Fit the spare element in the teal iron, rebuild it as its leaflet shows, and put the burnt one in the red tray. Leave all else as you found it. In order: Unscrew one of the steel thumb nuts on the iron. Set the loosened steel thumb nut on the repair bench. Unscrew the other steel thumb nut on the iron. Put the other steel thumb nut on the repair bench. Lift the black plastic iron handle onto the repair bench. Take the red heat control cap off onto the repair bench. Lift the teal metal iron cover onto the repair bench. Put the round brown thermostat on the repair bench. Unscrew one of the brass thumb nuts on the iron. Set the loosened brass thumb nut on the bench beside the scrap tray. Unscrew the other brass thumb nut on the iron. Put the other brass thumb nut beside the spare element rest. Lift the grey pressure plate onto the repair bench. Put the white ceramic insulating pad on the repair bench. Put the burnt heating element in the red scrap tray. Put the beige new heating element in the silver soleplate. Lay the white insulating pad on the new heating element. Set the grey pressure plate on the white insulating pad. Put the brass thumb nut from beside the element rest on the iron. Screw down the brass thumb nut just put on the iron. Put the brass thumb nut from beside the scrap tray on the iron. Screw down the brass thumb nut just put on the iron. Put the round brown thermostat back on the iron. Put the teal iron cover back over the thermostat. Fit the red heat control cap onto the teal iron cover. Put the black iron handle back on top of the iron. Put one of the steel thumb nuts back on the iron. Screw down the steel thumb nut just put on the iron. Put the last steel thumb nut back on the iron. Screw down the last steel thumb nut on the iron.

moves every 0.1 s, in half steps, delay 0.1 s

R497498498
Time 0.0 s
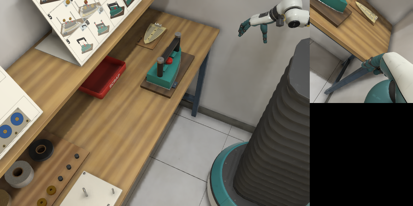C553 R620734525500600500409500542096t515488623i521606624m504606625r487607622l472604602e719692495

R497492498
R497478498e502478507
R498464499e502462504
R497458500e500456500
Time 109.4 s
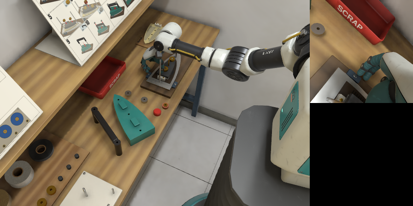C553 R509750485520598493408522534054t518513624i524583625m507582625r490541566l479539559e581686430

R535496519
R520496533t497498500
R501496538t497500500
R477496530t497502500
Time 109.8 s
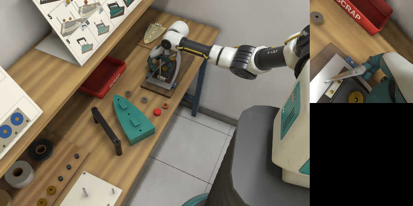C553 R513751491520598492408522534060t516507624i524583625m507582625r490541566l479539559e583684433

R464494518t498504500
R460494493t500504500
R467496475t502504501
R485498461t504502501
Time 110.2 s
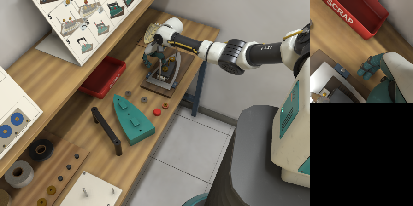C553 R506750492520598493408522533054t511513624i524583625m507582625r490541566l479539559e573680433

R504498455
R523498463t503498500
R538498476
R546498500t500495500
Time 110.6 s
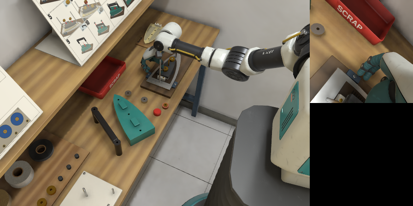C553 R508750485520598493408522534054t518513625i524583625m507582625r490541566l479539559e581686430

R542496514500500503500t498497500
R532488514505500514500t497498500
R519480505509500524500t497500500
R512478494511500528500t499501500
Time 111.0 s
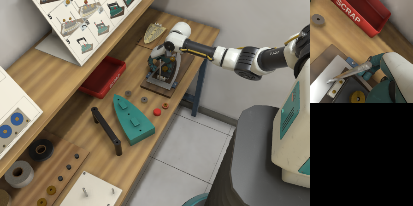C553 R515749488512599496407513534057t516510625i524582625m507582625r490541566l479539559e594687433

R508480493508498526500
R505486494505498516500
R501492498502500507500
hold
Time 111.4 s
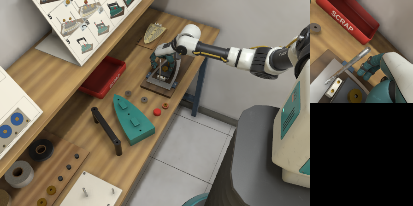C553 R515747487500600500406500534057t515511625i524582625m507582625r490541566l479539559e602687434

hold
hold
R504498495t500511500i500488500m500488500
R509498494
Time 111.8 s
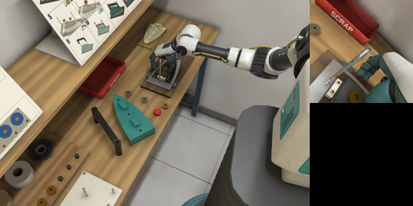C553 R515747487500600500406500534056t515511625i524582625m507582625r490541566l479539559e603687434

R511498496t500511500i500488500m500488500
R508496496t500498500i500488500m500489500
R506496495t500501499i500501500m500500499
R506496495t500510498i500497499m500496498r500500498l500500498
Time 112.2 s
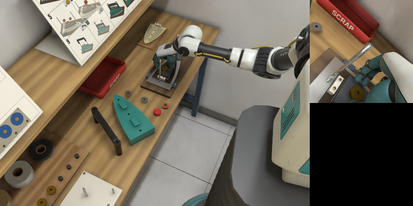C553 R517747487500600500406500534032t515519625i524566625m507565625r490541566l479539559e605687434

R505498496t501519496i499495498m499495497r500500497l500500497
R505498496t500503500i500496500m500497501r500500501l500500501
R502496497500498500500t499496501i500498501m500498502l500500502
R501496498500496500500t499499501i500503501m500502501
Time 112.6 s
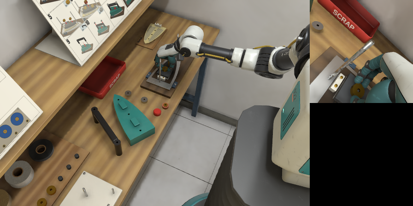C553 R518747486500600500406500534024t515526624i524564625m506564625r490540565l479539559e606687434

R501498498500494500500t500509499i500498500m500497499r500500499l500500499
R501498498500486500500t501517496i499494498m500494497r500500497l501500497
R500498497500464500500t502518495i499492498m500492497
R500496497500440500500i499492498m500491497r500500497l501501497
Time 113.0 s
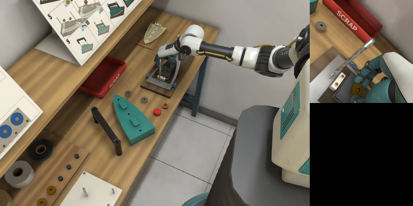C553 R518747486500600500403500522019t515529624i523563625m506564625r491540563l479539557e606685436

R500496497500424500500t501515496r500500497
R500496497500418500500m499491497l500500498
R498496499500418500500r499500497l500500498
R498494496500440500500l500500498
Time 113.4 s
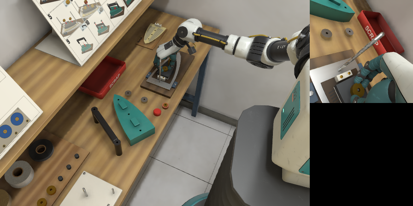C553 R518747486500600500405500469019t516529624i524563625m506563625r490540560l479540555e595680442

R499490494500470500500m500492497r500501497l500501498
R501486496500492500500
R501482498
R501480498t500516495i499494498m500493497r500501498l500501498
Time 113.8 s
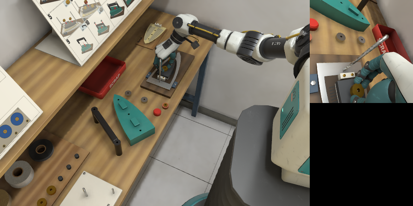C553 R518746486500600500410500457019t516529624i524562625m506562625r490541558l479540553e591678443

R502478497
R501484496
Rr499501499
hold
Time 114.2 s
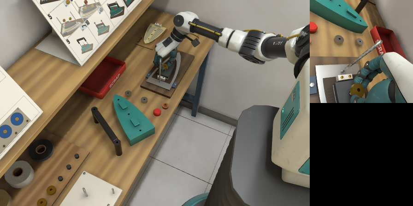C553 R518743486500600500409500458019t515529624i524562625m506563625r490543556l478541551e593678443

R501496498
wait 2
R523486490499504502500
R545478477499510502500
R558470454500512500500
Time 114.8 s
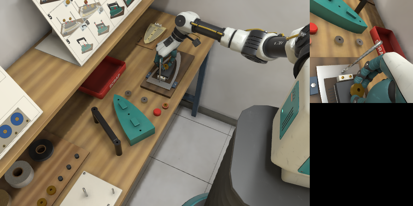C553 R520742485500600500409500459019t515529624i524562625m506563625r490543556l478541551e595677444

R549466429500512500500
R522464409500512500500
R494462395500512500500
R471462393500512500500
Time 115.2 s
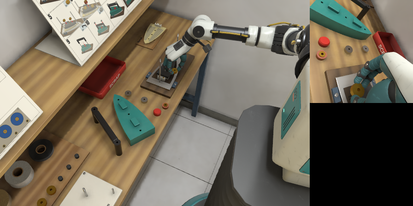C553 R527735469500600501405500468019t515529624i524562625m506563625r490543556l478541551e621673446

R457464394498512499500
R454466399498512499500
R452466401500512500500
R454466399500512500500
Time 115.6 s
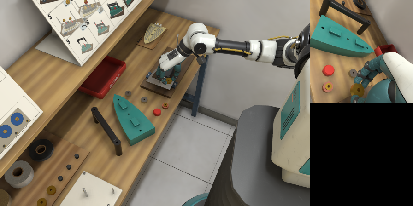C553 R518729448500600500403500476019t515529624i524562625m506563625r490543556l478541551e618685435

R454466402500512500500
R462472418500508500500
R470478437500506500500
R482486464
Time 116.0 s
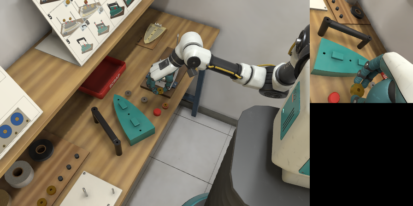C553 R511723432500600500402500483019t515529624i524562625m506563625r490543556l478541551e607698417

hold
hold
hold
hold
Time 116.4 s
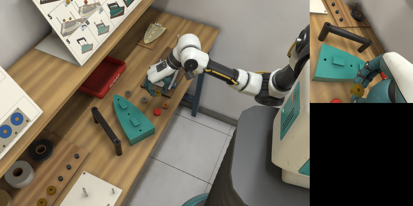C553 R510723431500600500401500483019t515529624i524562625m506563625r490543556l478541551e605699414

hold
hold
R498500496
hold
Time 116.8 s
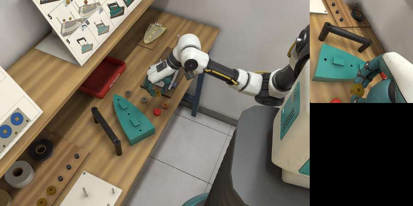C553 R510723431500600500401500483019t515529624i524562625m506563625r490543556l478541551e605699414

hold
hold
hold
B501496502
B503487505
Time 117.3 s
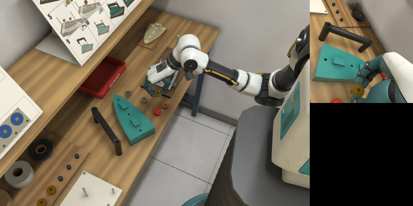C553 R509723430500600500401500483019t515529624i524562625m506563625r490543556l478541551e605699414

B505477508
B507467512
B510459515
R499500504 B511452517
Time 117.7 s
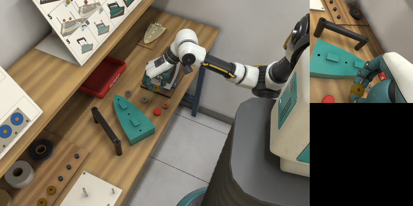C553 R507723441500600500402500480019t515529624i524562625m506563625r490543556l478541551e603699429

B512448519
B513445520
B514444520
B513446520
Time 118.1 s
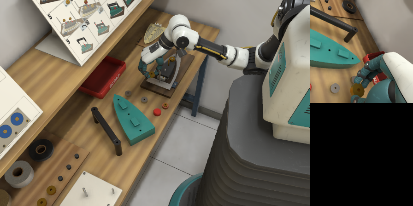C553 R503723458500600500403500475019t515529624i524562625m506563625r490543556l478541551e600699446

B512450519
B510455517
B509462514
B507470511
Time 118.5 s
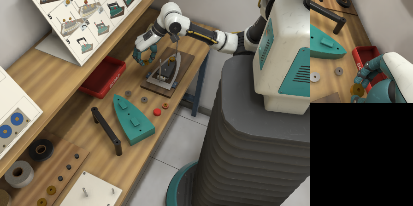C553 R496723475500600500405500469019t515529624i524562625m506563625r490543556l478541551e593699471

B504480507
B502490503
hold
hold
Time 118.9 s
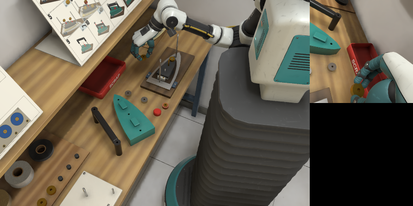C553 R494723479500600500405500468019t515529624i524562625m506563625r490543556l478541551e591699477

hold
hold
hold
hold
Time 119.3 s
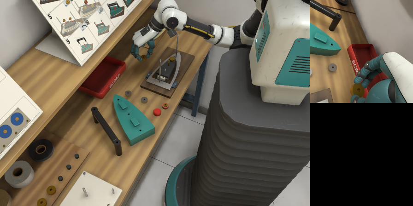C553 R495723479500600500405500468019t515529624i524562625m506563625r490543556l478541551e592699478

hold
hold
R490518497
R477544500
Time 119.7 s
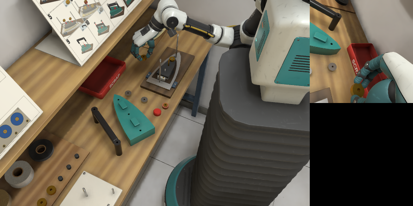C553 R494724479500600500405500468019t515529624i524562625m506563625r490543556l478541551e591699477

R462570504
R454584505
R449592504
R450592502
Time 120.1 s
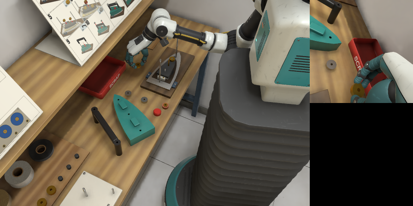C553 R486741480500600500405500468019t515529624i524562625m506563625r490543556l478541551e584701470

R458588503
R469580501
R483564502
R496542499
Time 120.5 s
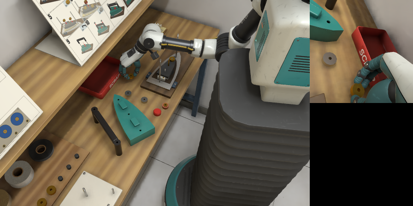C553 R479757481501600500405500468019t515529624i524562625m506563625r490543556l478541551e576700466

R500520500
hold
hold
hold
hold
